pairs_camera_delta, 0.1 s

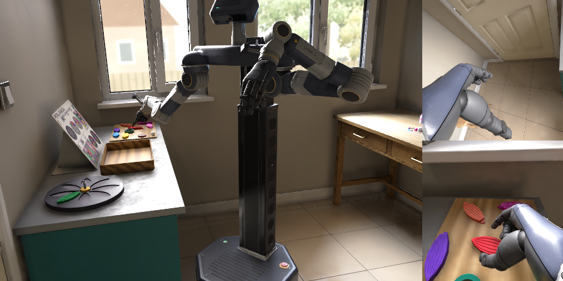R -485 -109 2200, -58 77 25, 4 -28 96, 35, tips 15 13 124, 15 81 125, 6 44 74, -10 40 66, -21 40 59. L 129 -102 1046, 4 96 28, 62 -24 74, 96, tips 15 12 123, 21 -106 124, 4 -106 125, -13 -107 122, -28 -104 102. Base. Camera 547, -4 -96 -28

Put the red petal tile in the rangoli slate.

R: position x=-4 y=+3 z=-1 rotation rx=+0.0 ry=-0.3 rz=+0.1 grip=+1 thumb thumb_x=-1 thumb_y=-1 thumb_z=+0 index index_x=+0 index_y=+0 index_z=+0 middle middle_x=+0 middle_y=+0 middle_z=+0 ring ring_x=+0 ring_y=+0 ring_z=+0 little little_x=+0 little_y=+0 little_z=+0 | L: position x=+0 y=+0 z=+0 rotation rx=+0.1 ry=+0.0 rz=+0.1 | base forward=+0 left=+0 turn_left=+0.0
